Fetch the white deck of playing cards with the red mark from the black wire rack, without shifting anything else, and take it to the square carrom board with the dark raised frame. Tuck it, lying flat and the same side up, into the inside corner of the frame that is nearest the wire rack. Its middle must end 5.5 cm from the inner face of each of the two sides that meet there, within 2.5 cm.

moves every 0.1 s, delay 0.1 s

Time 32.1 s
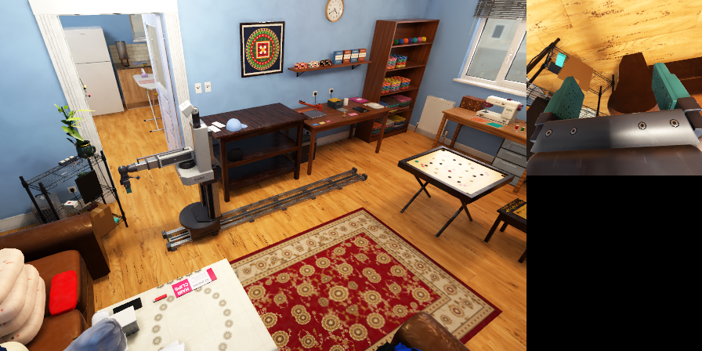C532 R210853751500600500548500412094e231804764

hold
R490500506499503503500
R474499516497507508500
R461498525495510512500
R456497531494511514500
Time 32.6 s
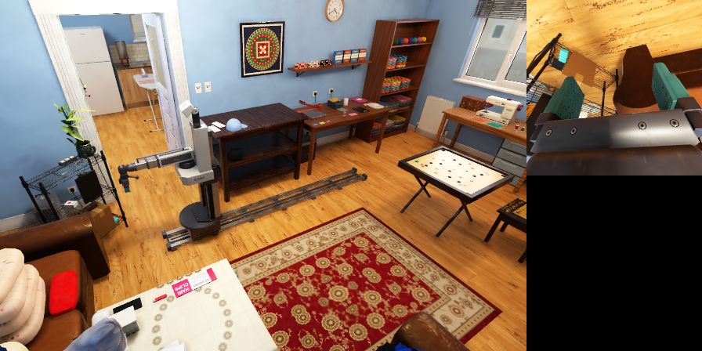C532 R203853755493600498543501410094e229804767

R454495535495512516500
R455494538495512516500
R456492540496511516500
R458491542496511516500
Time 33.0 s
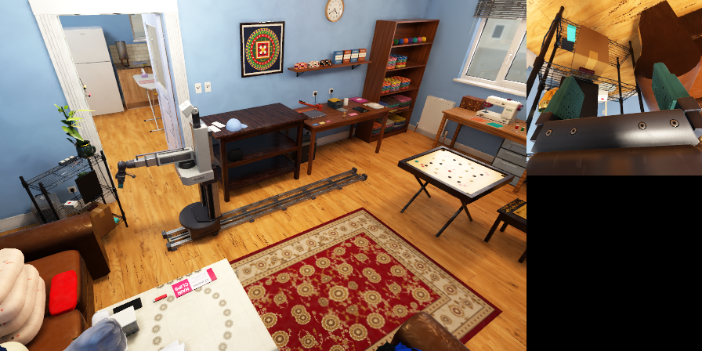C532 R185851768473596493528500404094e222804780

R461490542497511516500
R467489540497510515500
R477491529498507511500
R488495515499504506500
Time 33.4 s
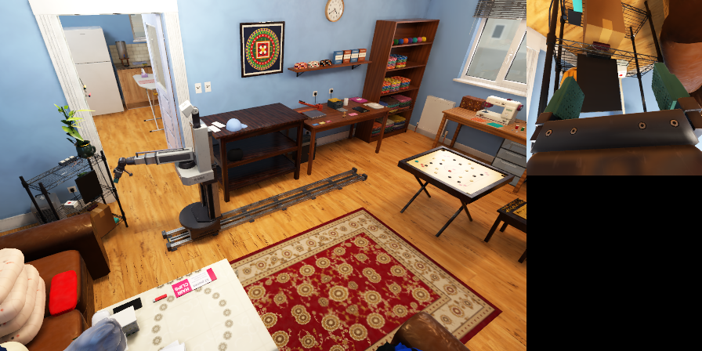C532 R170847784453588493514500401094e218804793

hold
hold
hold
B504500500
B515500500
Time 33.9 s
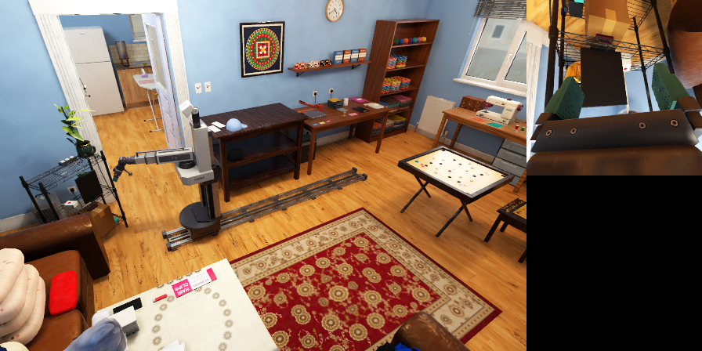C532 R169846786450587494512500401094e217804796

B531501500
B545501500
B555500500
B560501500
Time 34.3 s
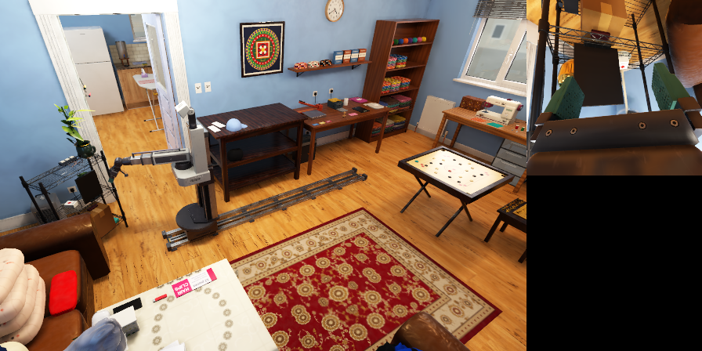C532 R159846781450586494512500401094e207804790

B561501500
B556501500
B547501500
R502499500 B536500500
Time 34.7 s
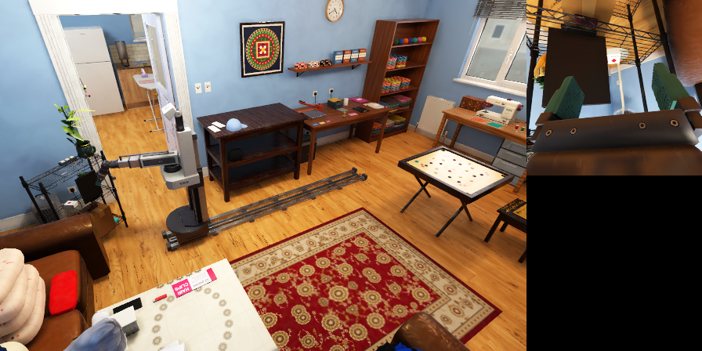C532 R137847769450587494512500401094e186804778

B521500500
R501499501
hold
hold
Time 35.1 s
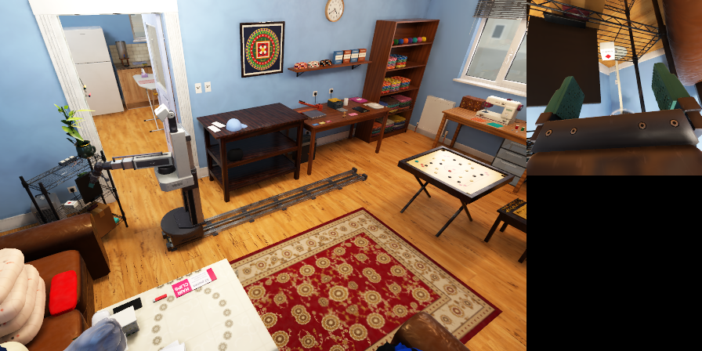C532 R128847763450587494512500401094e176804772

hold
hold
hold
R500501500
R500504500e500504500
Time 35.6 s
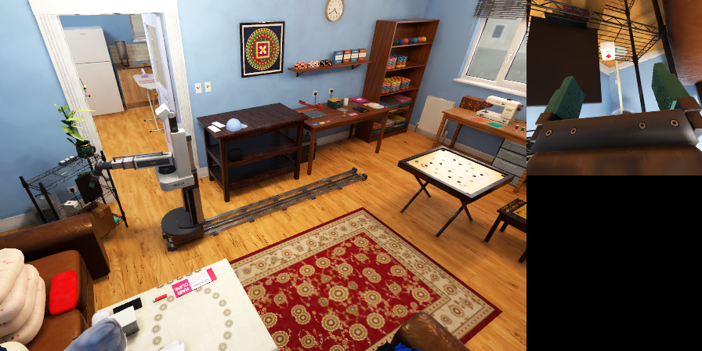C532 R129846764450587494512500401094e177804773

R500509500e500509500
R500515500e500515500
R500521500e499520500
R500527500e498523500
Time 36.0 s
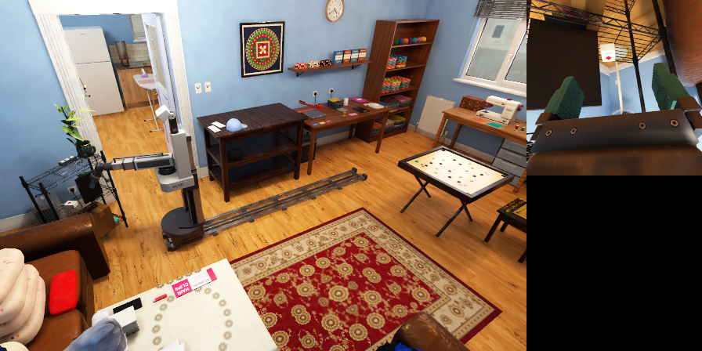C532 R128850764450587494512500401094e177807773

R500531500e497524499
R500531500e497524500
R500530500e498524500
R500528500e500524500
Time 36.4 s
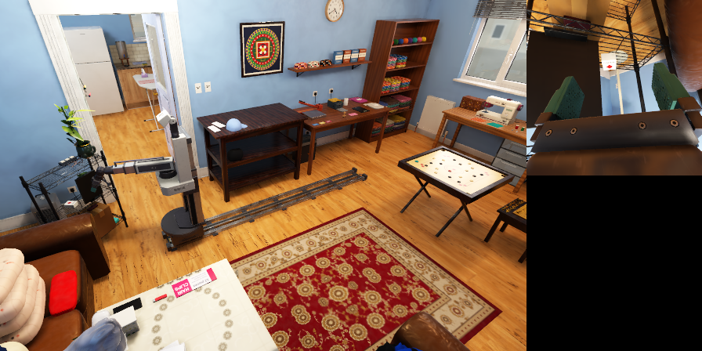C532 R128860764452587494512500401094e176817773

R500528500e500524500
R500529500e499524500
R500529500e499524500
R500528500e499524500
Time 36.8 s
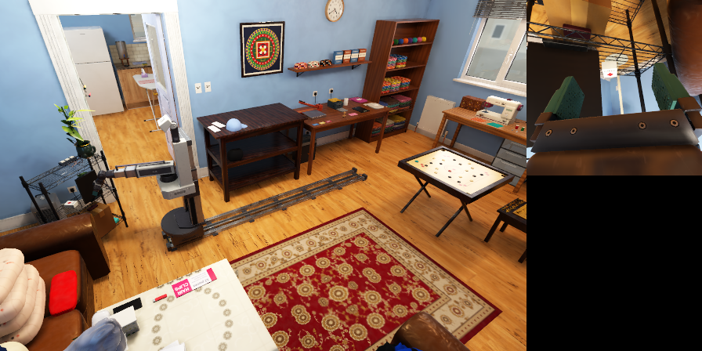C532 R128870764452587494512500401094e176827773

R500529500e499524500
R500528500e499524500
R500529500e499524500
R500529500e499524500
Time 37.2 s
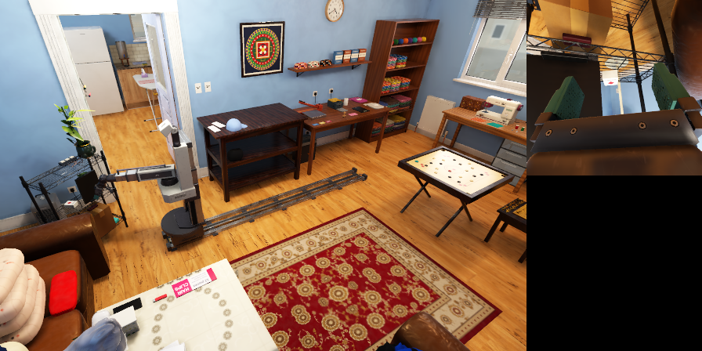C532 R128880764452587494512500401094e176837773

R500529500e499524500
R500529500e499524500
R500528500e500524500
R500525500e502524500
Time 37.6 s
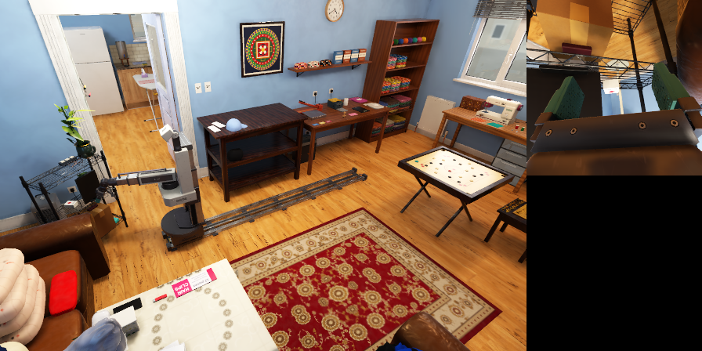C532 R128890764452587494512500401094e176847773

R500519500e503520500
R500512500e502513500
hold
hold
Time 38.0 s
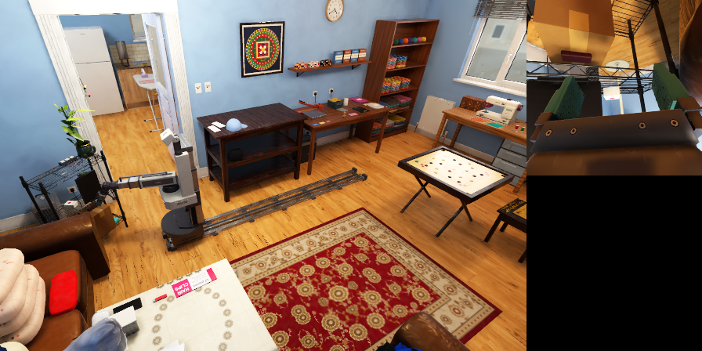C532 R128898764450586494512500401094e177855773

hold
hold
R483499494499501500500
R464499489498503500500
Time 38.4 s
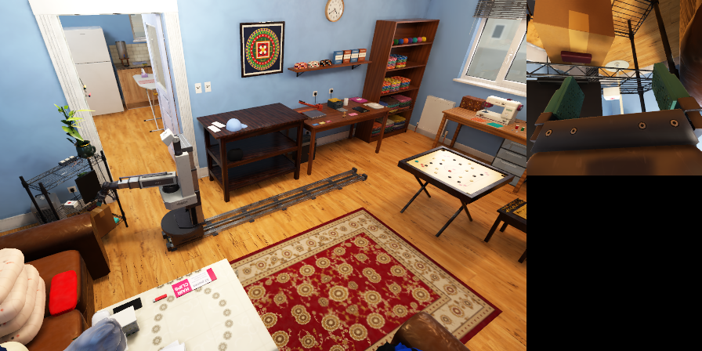C532 R128898764450586494512500401094e177856773

R450500484497504500500
R447500483497504501500
R446499483497504501500
R445499483497504501500
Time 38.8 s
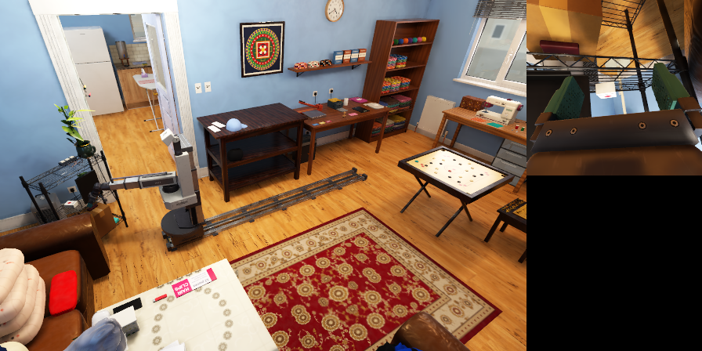C532 R109898757450586493506496400094e160855768

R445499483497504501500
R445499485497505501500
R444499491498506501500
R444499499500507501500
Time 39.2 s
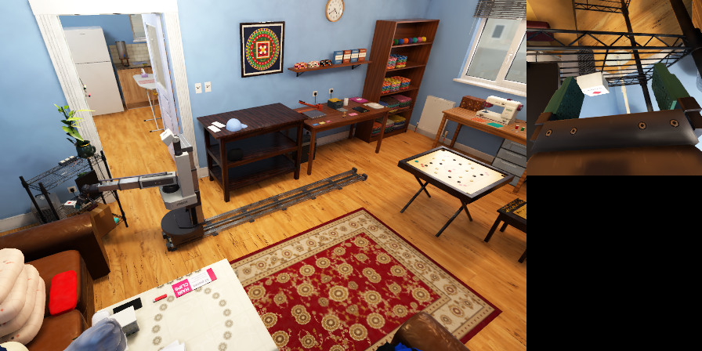C532 R086897751449585493500492400094e138856761

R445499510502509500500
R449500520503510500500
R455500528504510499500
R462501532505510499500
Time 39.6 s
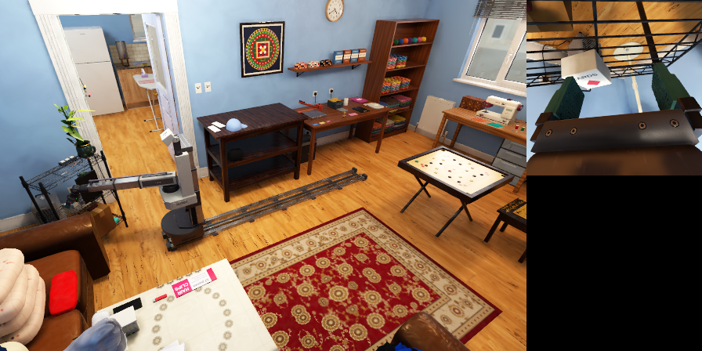C532 R065897755448586502488495401094e117855760

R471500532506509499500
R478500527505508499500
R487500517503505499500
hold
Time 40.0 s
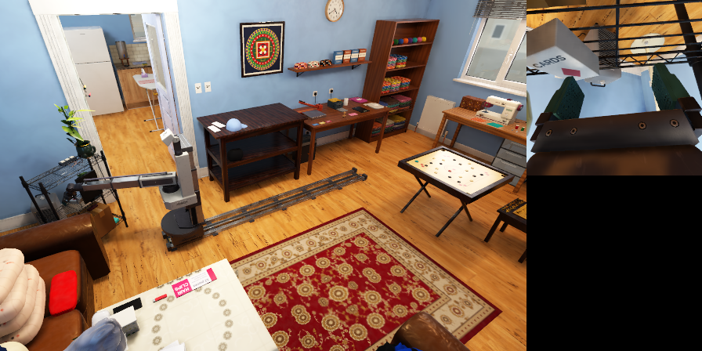C532 R053897767451586514476502403094e103856765

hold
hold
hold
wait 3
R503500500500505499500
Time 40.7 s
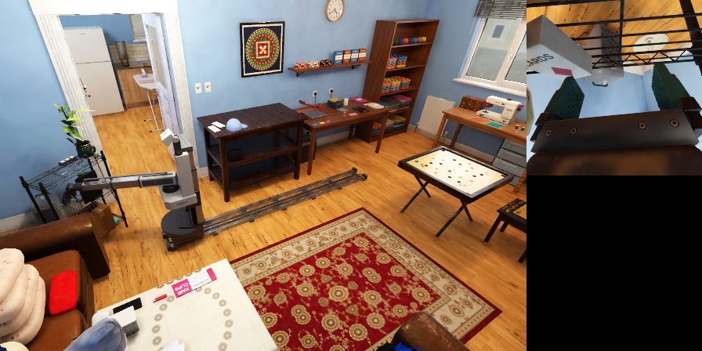C532 R053897768451586515475502403094e101856765

R505501500501511499500
R506500500501515499500
R506500501501517499500
R506499501501517500500
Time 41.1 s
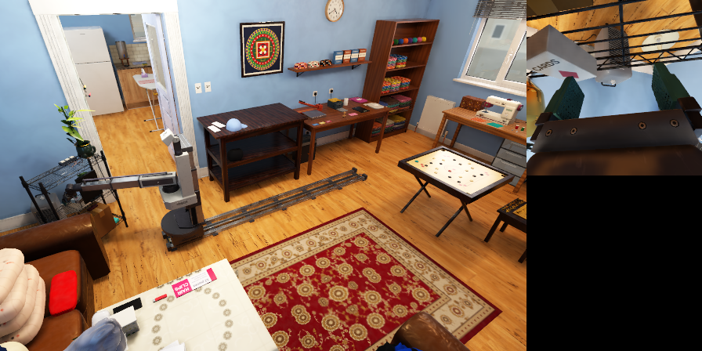C532 R055898768454586521463503407094e101856762

R506499500502516500500
R506499500502515501500
R506498501502514501500
R506498501502514502500
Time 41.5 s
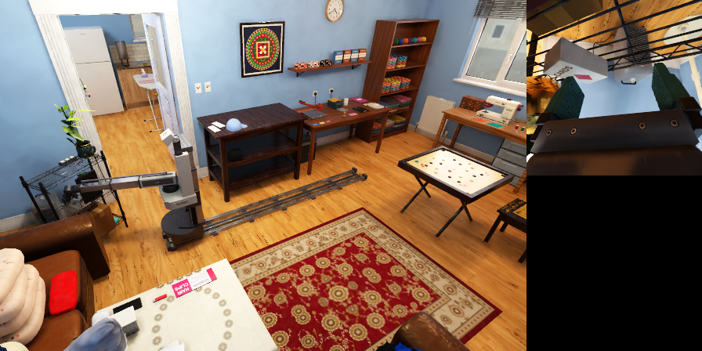C532 R057897768460586532443505418094e101855758

R505497501502514503500
R505497501503514503500
R505497500503514503500
R505496500503513503500
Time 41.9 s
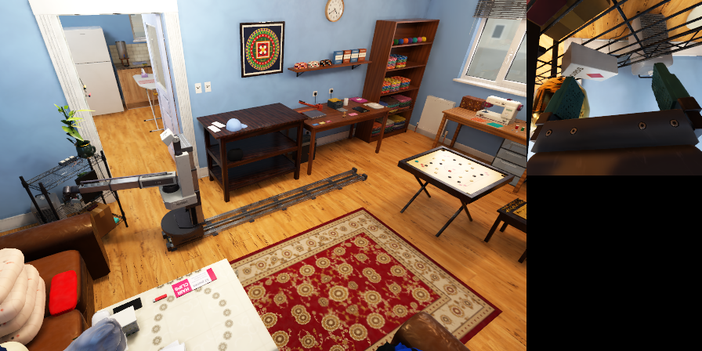C532 R059896769465583542428505431094e101855754

R505495500503513504500
R505495501503512504500
R504496500502511504500
R504496500502511504500
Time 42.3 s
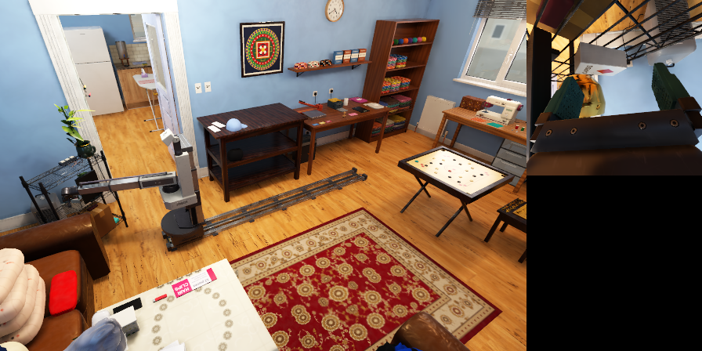C532 R061894769469580552417503445094e101856750

R504495500502510504500
R503497500502506503500
R501498500501502501500
hold
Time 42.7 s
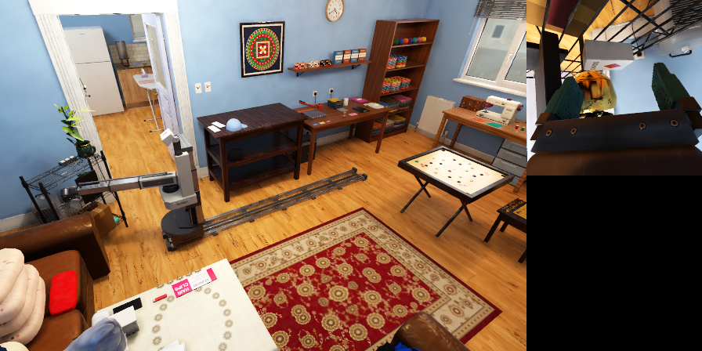C532 R063893769472577558410500456094e101855748

hold
hold
R500503500
R500509500e500509500
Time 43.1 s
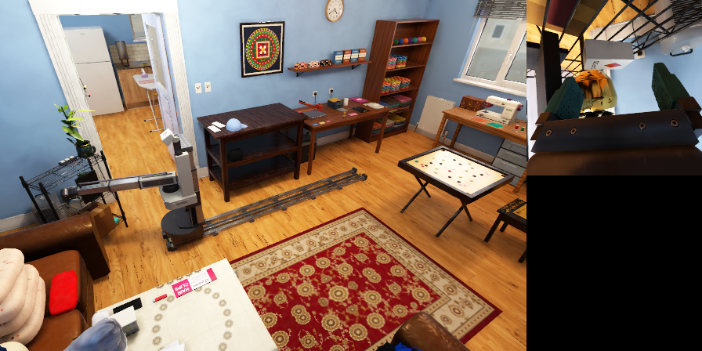C532 R063893769472577558410500456094e101855747

R500518500e499517500
R500525500e499523501
R500530500e499525501
R500529500e499524501
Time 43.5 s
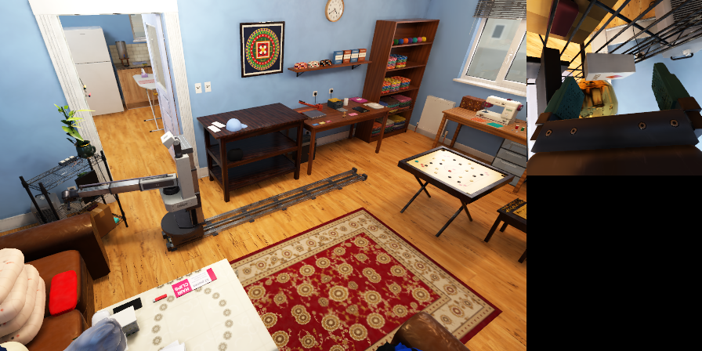C532 R063900769472577557410500456094e101861747

R500526500e499524500
R500519500e500521498
R500510499e500512498
hold
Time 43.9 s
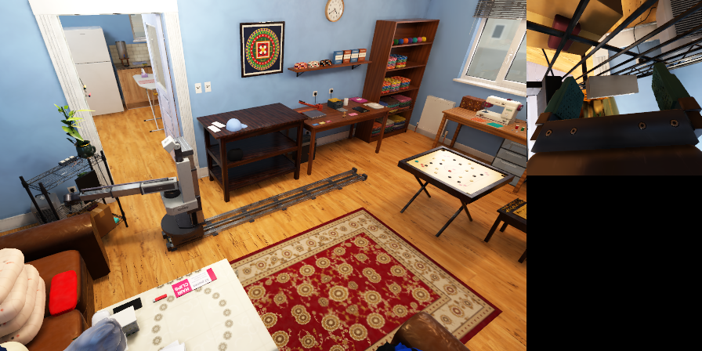C532 R063909769472577558410500456094e101871748

R500499500
hold
hold
R500500501
R499500506500502500500
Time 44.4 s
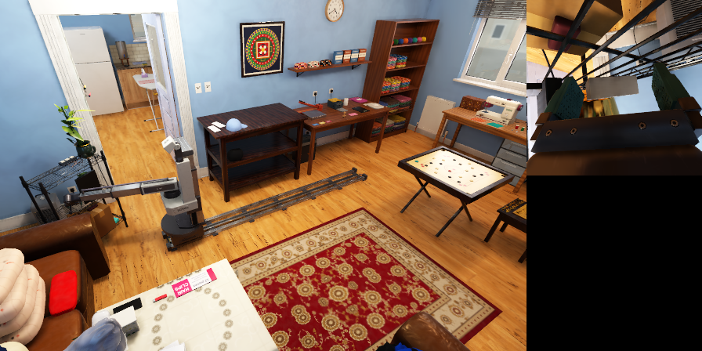C532 R063909769472577558410500456094e101872747

R498500511500503500500
R497500514500504500500
R497500513500503500500
R498500510500503500500
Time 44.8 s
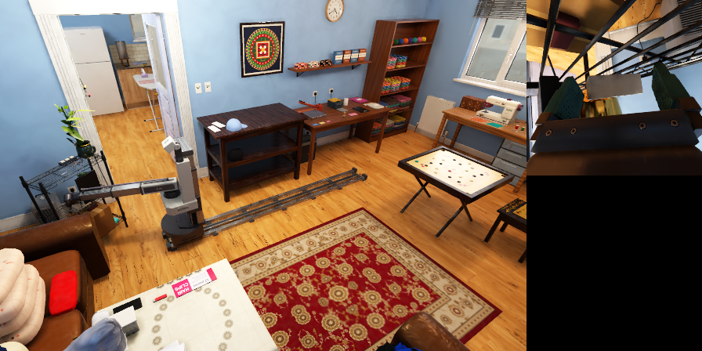C532 R062909773474577559408500460094e099872750

R498500507
R497500503500500500500
R496500499500498500500
R494500494500495500500
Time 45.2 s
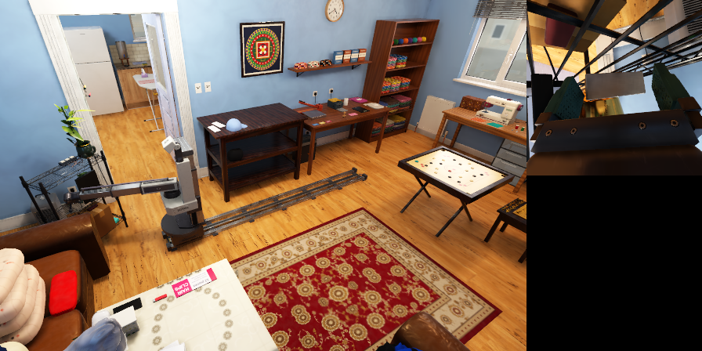C532 R061909775475577559408500461094e097872753

R493500491500491500500
R491500488500488500500
R490500487500487500500
R489500487500486500500
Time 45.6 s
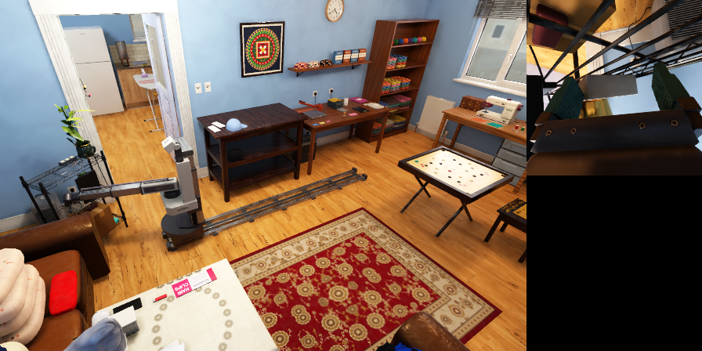C532 R058909771468577555413500450094e098872751

R489500488500485500500
R489500490500485500500
R489500491500486501500
R490500493500487501500
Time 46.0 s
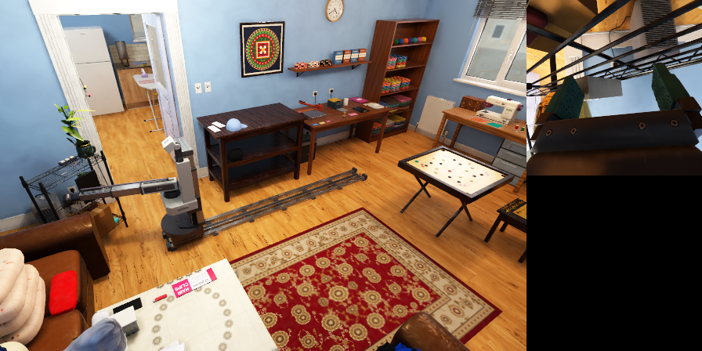C532 R053909767458577548425500434094e098872750

R491500493500488500500
R492500495500490500500
R494500497500492500500
R496500499
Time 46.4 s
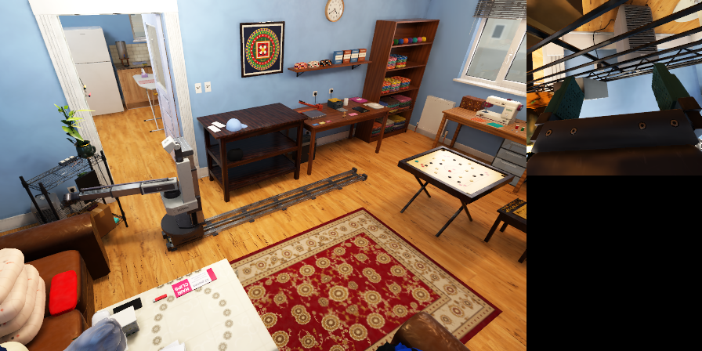C532 R050909764450576541436500423094e098872750

R499500499500498500500
hold
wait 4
R500500501
hold
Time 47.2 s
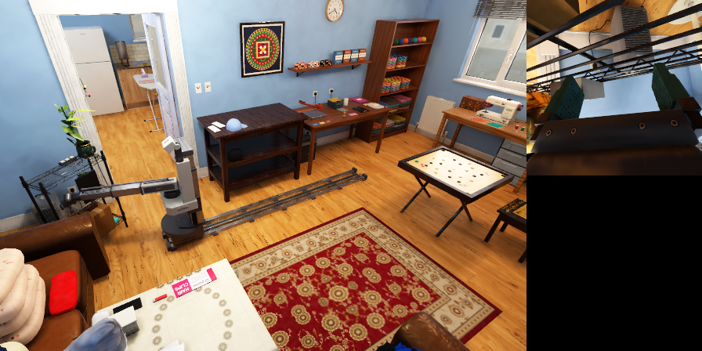C532 R049909764449576539439500421094e098872751

hold
hold
R504500504500503500500
R508500510500507500500
R510499515500509501500
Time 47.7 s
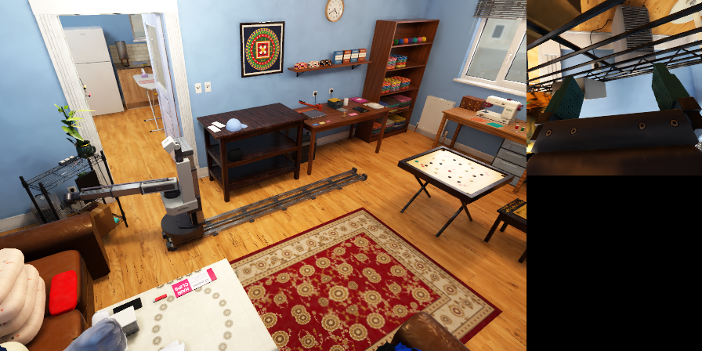C532 R050909765450576541437500422094e099872751

R509499518501510501500
R508499520501510500500
R507499520501510500500
R506499519501509500500
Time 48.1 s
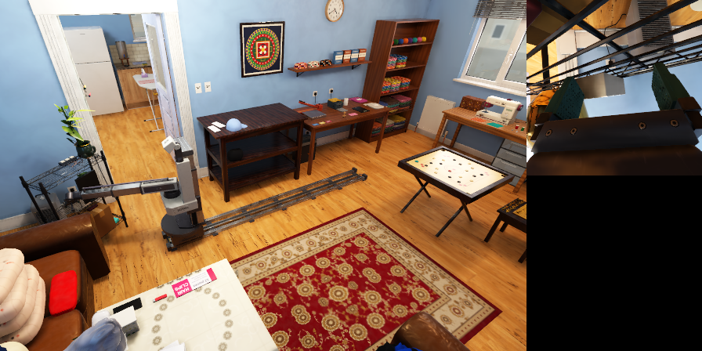C532 R054909772456576548427500432094e100872755

R505499517501508500500
R503499516502507500500
R501498515502505500500
R498499514
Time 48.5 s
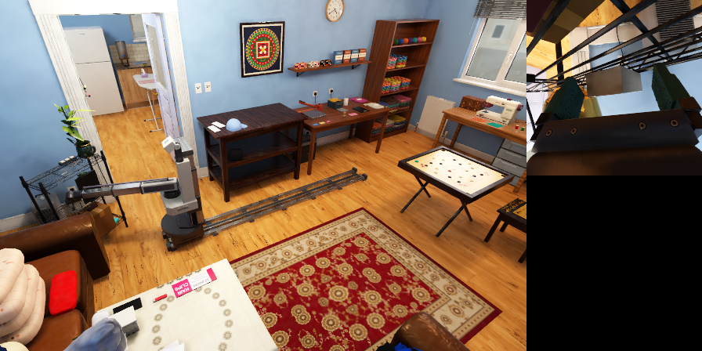C532 R056908779461575554420501440094e099872758

R495499512
R492499510501499500500
R490499510
R491500511500498500500
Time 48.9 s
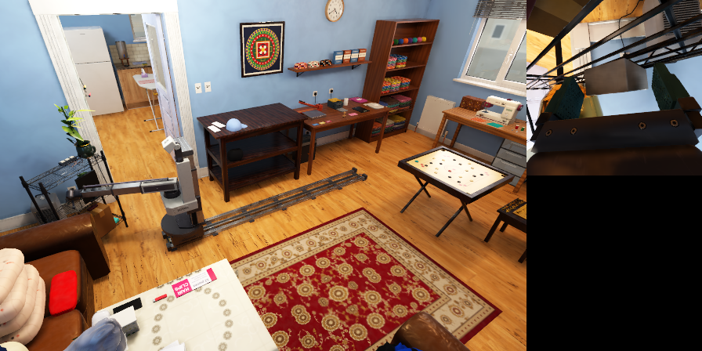C532 R053908784461574555420502440094e097872762

R492500510500498500500
R495500506
hold
hold
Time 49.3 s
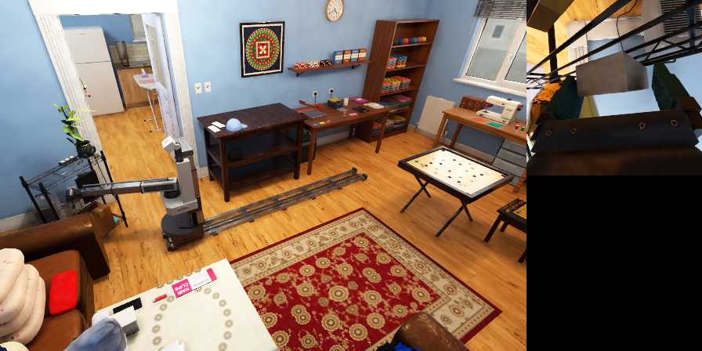C532 R050908787460574554421502439094e095872765

hold
hold
R500500500500500501491
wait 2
R500500500
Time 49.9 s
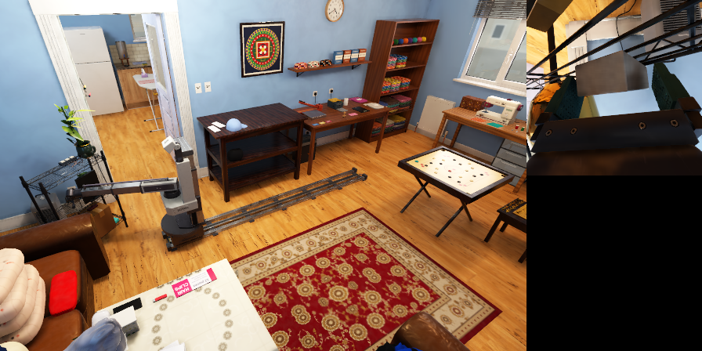C532 R050908787460574554421501439091e095872765

R500500500500500500491
hold
R500500500500500500491
hold
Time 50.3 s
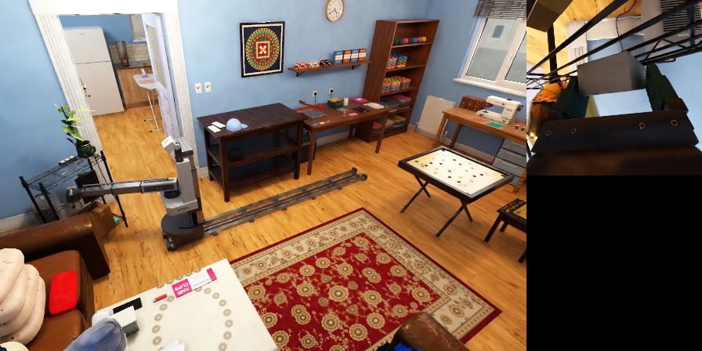C532 R050908787460574554421501439075e095872765

R500500500500500500491
hold
R500500500500500500491
hold
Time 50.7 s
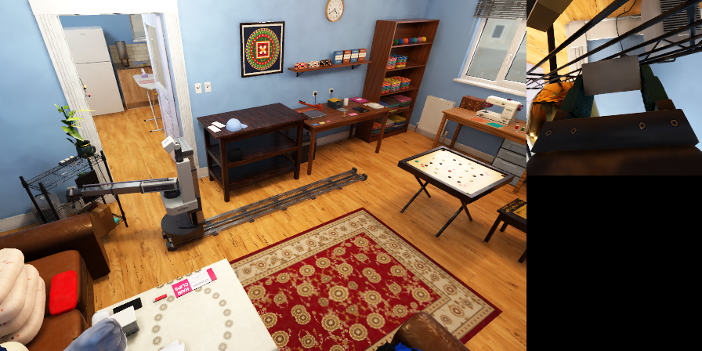C532 R050908787459574554421501439062e095872765

hold
R500500500500500500491
hold
hold
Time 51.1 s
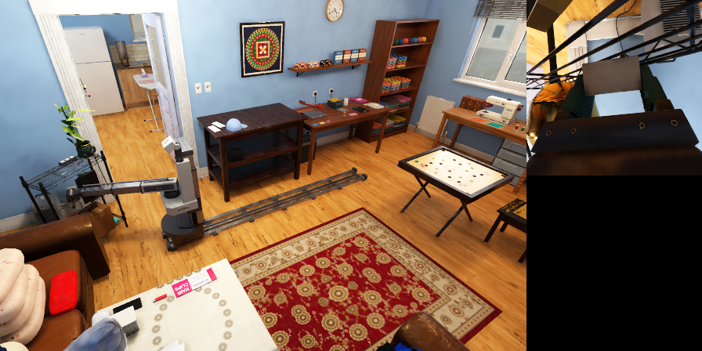C532 R050908787459574554421501439062e095872765

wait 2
R500495500e500495500
R500487500e500487500
R500477500e500480499
R500472500e501476498
R500470500e501475498
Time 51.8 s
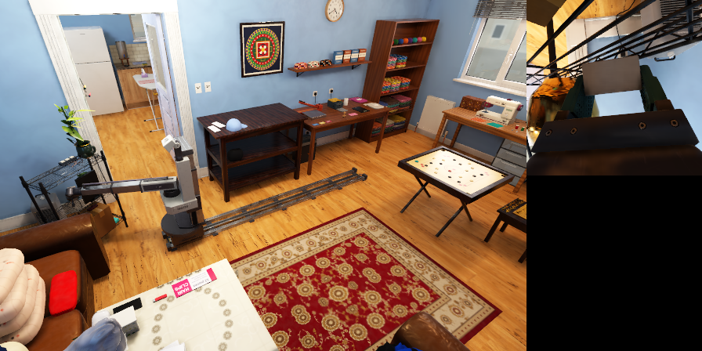C532 R050903787459574554421501439062e095867765

R500474500e500476499
R500480500e499479500
R500489500e499488501
hold
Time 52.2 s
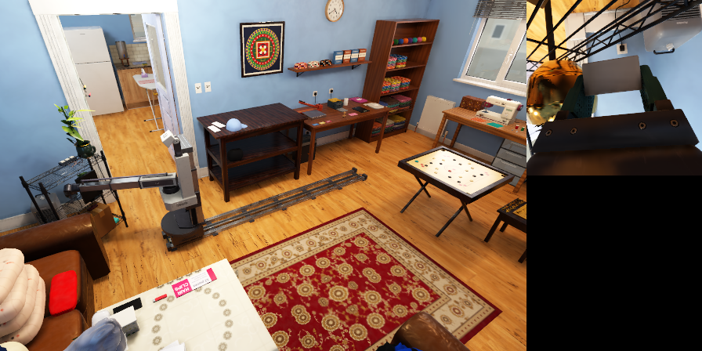C532 R050893787459574554421501439062e095858765

hold
R502501494500497499500
R504502488499494499500
R506503483498491498500
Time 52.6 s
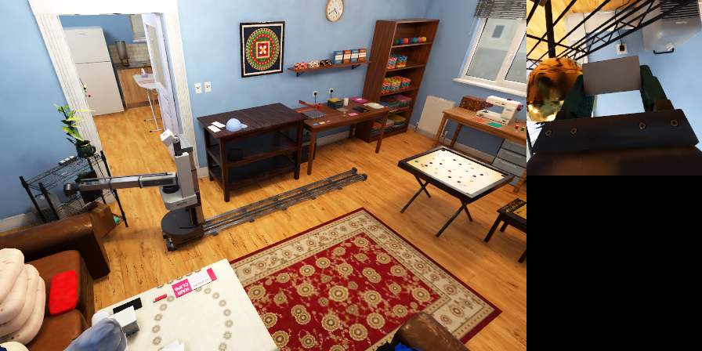C532 R051893787459574553422502438062e095857765

R506503481498490498500
R507504478497489498500
R509504477497488498500
R511503475497487498500
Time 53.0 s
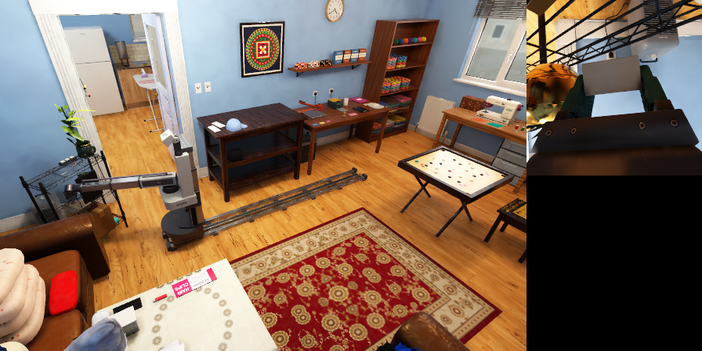C532 R053894779455577545431502428062e100857762

R512503474497486498500
R516503472497484498500
R519503473497483498500
R525503473498482498500
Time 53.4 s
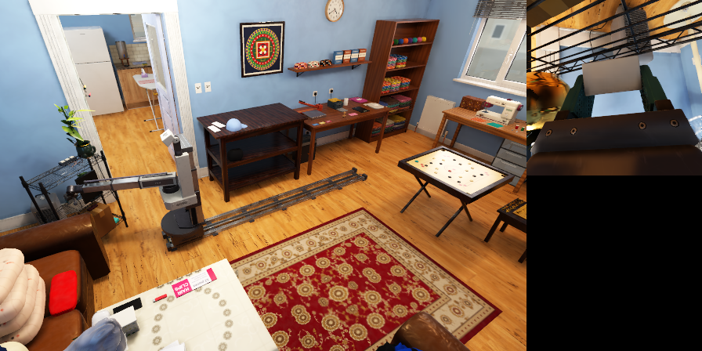C532 R058896769449580533446500416062e107857759

R529503475498482498500
R536502478498482498500
R540503484498482498500
R547502490499482498500
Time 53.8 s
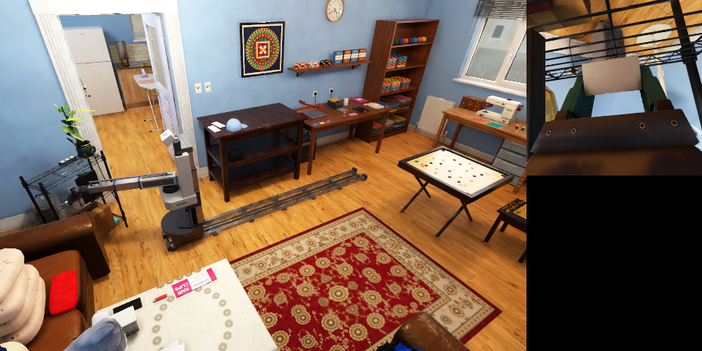C532 R070897759445582517469499405062e120857757

R552502496499483498500
R555502502500485498500
R555502507500486498500
R555502510501487498500
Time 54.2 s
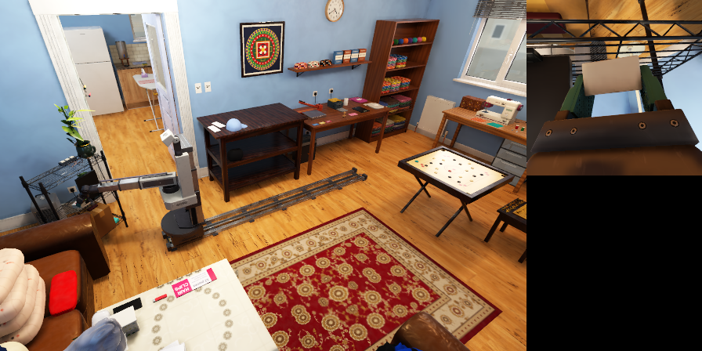C532 R089897756445584503492498400062e140857761

R553501511501488498500
R554501511501488499500
R554501511500489499500
R550500510500490500500
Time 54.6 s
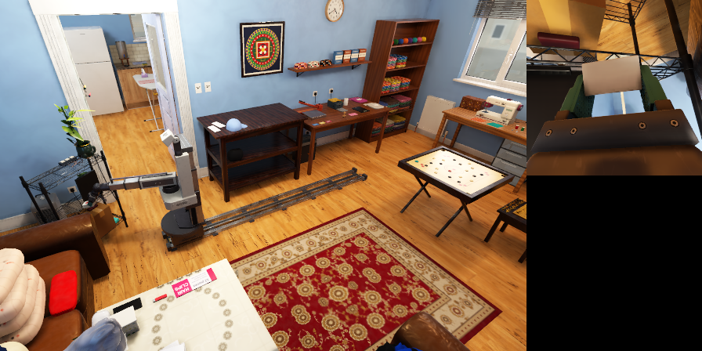C532 R111898760447585494510499401062e161857769

R543500509501491500500
R527500505501494500500
R510500502
hold
